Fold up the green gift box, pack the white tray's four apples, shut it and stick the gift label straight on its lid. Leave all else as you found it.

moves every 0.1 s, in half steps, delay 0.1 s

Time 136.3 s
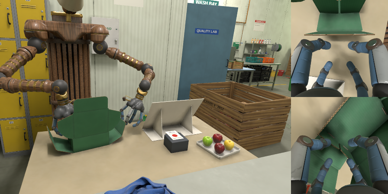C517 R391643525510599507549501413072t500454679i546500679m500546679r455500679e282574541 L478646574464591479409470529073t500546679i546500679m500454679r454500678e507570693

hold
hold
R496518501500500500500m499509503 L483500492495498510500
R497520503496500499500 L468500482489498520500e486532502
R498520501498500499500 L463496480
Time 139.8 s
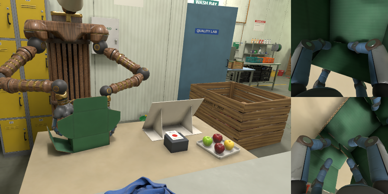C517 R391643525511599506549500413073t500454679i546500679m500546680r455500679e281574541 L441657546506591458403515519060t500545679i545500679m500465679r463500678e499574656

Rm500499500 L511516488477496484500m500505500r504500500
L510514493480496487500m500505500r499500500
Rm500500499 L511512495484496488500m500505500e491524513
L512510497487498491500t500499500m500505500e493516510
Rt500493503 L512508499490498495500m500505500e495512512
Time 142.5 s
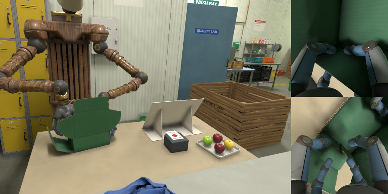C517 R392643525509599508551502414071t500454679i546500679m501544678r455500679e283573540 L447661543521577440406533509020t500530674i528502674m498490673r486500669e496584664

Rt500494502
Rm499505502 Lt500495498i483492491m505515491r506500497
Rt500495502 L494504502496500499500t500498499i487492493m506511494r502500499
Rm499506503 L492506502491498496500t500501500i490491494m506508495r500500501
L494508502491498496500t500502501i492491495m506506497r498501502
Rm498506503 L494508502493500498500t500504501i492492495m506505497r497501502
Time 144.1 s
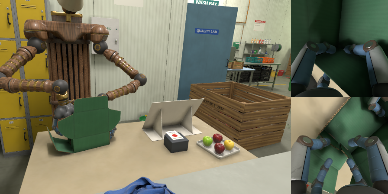C517 R392643525509599507551502414075t500452680i546500679m499547680r455500679e283573540 L447662543525574437407535505023t500532675i529502674m498490674r481500673e494588666

R498504501m500505501
Rt500502499
hold
R498508501t500502500 L497508503493502498500
R498520501m500504500 L495522506486502494500
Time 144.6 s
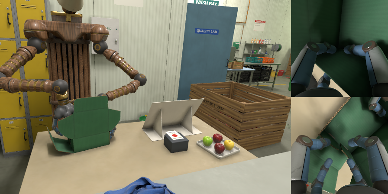C517 R392643525510599507551501414075t500453679i546500679m499547680r455500679e282573540 L447662543525573437407536505021t500531675i529503675m497491675r482500673e494588666

R498526501 L494530508485504490500
R499526498502500501500 L496536507485504490500
Rm499502501 L497538505483504490500
Rm499502501 L498538507
Rm499501502
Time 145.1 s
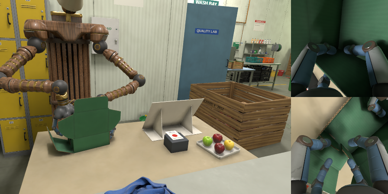C517 R391643525510599508551502414074t500454678i546500679m501548678r455500679e283574541 L446662543527571435408539504023t500531675i526501674m497489675r482500673e492591667

L498540509484502494500
Rm498501502
R498524501
hold
R500500500500500500500t500501501m497501502 L500500500500500500500
hold
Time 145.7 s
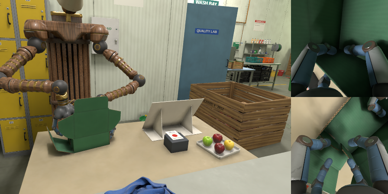C517 R391643525510599508551502414074t500454678i546500679m501547678r455500679e283574541 L446661543528570434408539504022t500531675i526501674m496489675r481500673e492591667

R500504500 Lt500498500i496499499m503510495r503500499
Rt500500501m499502502 L499498502
hold
Rm500501501 Lt500499500i497498499m503508496r503500500
Rt500499500 Lt500499500i497498499
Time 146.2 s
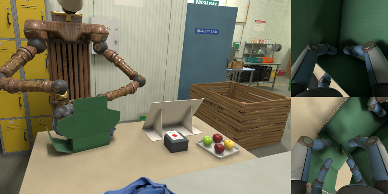C517 R392643525510599508551502414072t500455680i546500679m499546680r455500679e282574541 L446661542528572437408538504018t500529675i525502674m497492675r482500673e492591666

Rm500501500 Lm503508496
R499510502 L499508502491502496500
R497520503m500501500 L498526507484504494500e489524528
R497528505501500502500 L497542511479506492500r503499498e485534540
Rt500497500 L497542511479506492500e486532537
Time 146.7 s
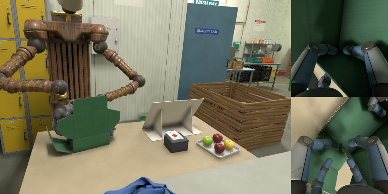C517 R391643525510599508551501414070t500457678i546500679m500546679r455500679e282574541 L446662542528571435408539502017t500528675i524502674m497492675r483501674e491592667

R499526502t500495501m499500500 L496538509481508493500m503509495e489528534
Rt500494502 L498536513489506499500
Rt500493503 L498526515494504502500
L499514511492506502500
Rt500492503 L502500506489508499500
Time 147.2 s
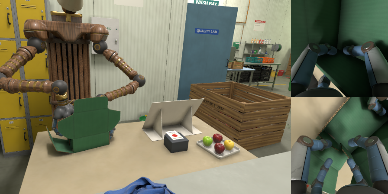C517 R391644525510599507551501414068t500458677i546500679m501546678r455500679e282574541 L446663543527573438407537504019t500528675i525501674m499490676r484500673e492591666

Rt500491503m498501502 L503498503489508497500
Rt500491504
Rt500490504
hold
Rt500489504m497502502
R498524507
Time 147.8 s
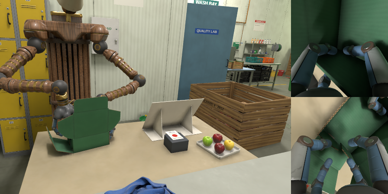C517 R391643524510599508551501414068t500457678i546500679m501545678r455500679e282574541 L446662543527573436407538504018t500528675i524502675m498491676r484500673e492591667

Rt500488504m497502503
Rm497503503
Rt500488504
Rt500487504
Rm497505502
hold
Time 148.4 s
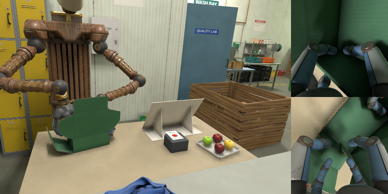C517 R392643524510599507551501414068t500456678i546500679m500544679r455500679e282574541 L446662543527573436407538504018t500528675i524502674m498491676r484500673e492591667

Rt500486504
Rm497506502
R494508508
R491478511t500485504
R480452502504506499500m499506502e480484495
R460436485507518496500t500502500e460480497
R440446467513530494500t500510498m502498499e444494508 Lt500498500i495498498m502511494r503499499
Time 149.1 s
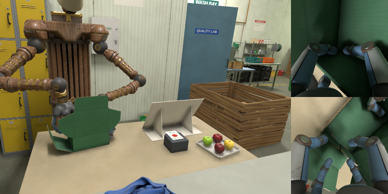C517 R389638525510599509550503413088t500442682i546500679m497549681r455500679e280572540 L446662543525572436407537505017t500528675i524502674m498492676r484501673e493590668

R426470455519542492500t500511497m502496498e435512519
R420488448522548491500t500508497m502496498e433522528
R419494444522548489500e436524531
R420494446520548490500e441522532
R420496446521548492500e447522532
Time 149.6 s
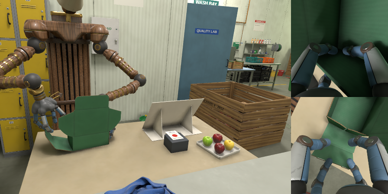C517 R370630513523595519513516402073t500454679i546500679m500546679r455500679e261575546 L446662543525572435407537506014t500526675i524503674m498493676r485501673e493590669

R431516456517542493500e461528532
R452548470511530495500e479534529
R475568485508516498500e497534524
R490576495e509530516
R498560501
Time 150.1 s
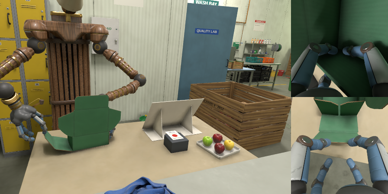C517 R355638502536590523482531407073t500454679i546500679m500546679r455500679e251583555 L446662543525572435407537506014t500526675i524503675m498493676r485501673e493590669

R501526504498500501500
hold
hold
hold
hold
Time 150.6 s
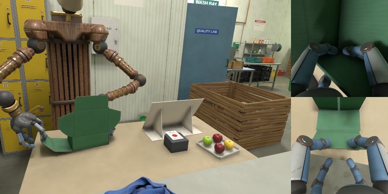C517 R354646502536590523482531406073t500454679i546500679m500546679r455500679e252587557 L446662543525572435407537506014t500526675i524503675m498493676r485501673e493590669

hold
R502498501
hold
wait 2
R487508506500504500500
R481516512499506498500
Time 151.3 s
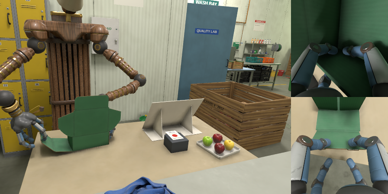C517 R354646502536591522482530406073t500454679i546500679m500546679r455500679e252586557 L446662543525572435407537506014t500526675i524503675m498493676r485501673e493590669

R504510520505504490500
R533500526510502483500
R546488528507500488500
R549478532e520500490
R556474534e522494483
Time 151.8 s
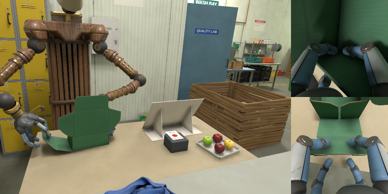C517 R360646508545586526482537409073t500454679i546500679m500546679r455500679e252593562 L446662543525572435407537506014t500526675i524503675m498493676r485501673e493590669

R561474536e528496483
R563476538e533500484
R561480536e533500486
R561488536e536502487
R558494535500500500500e536502487
